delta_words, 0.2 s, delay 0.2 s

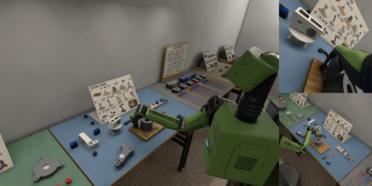R 17 784 993, 18 98 11, -52 0 86, 14, tips 14 27 125, 15 68 126, 7 44 72, -10 41 64. Base. Camera 826, 3 46 89, 100 -6 0

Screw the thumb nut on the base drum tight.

R right 0 close 7t484506500i515494500m500500500r500500500 B500500500
